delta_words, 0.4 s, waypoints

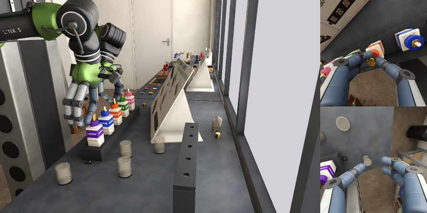R -197 195 498, -17 95 -28, -17 -30 -94, 33, tips 0 -26 145, 12 25 147, -12 25 146. L -189 234 814, 13 98 12, -64 18 -75, 6, tips 0 11 144, 12 -9 145, -12 -14 146. Base. Camera 377, -1 32 95, 100 2 0

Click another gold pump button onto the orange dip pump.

R right 0 tipaway 0 open 1t500500500i500501500m500500500 L down 8 tipaway 0 close 6t500486494i500507498m500518492 B500500500
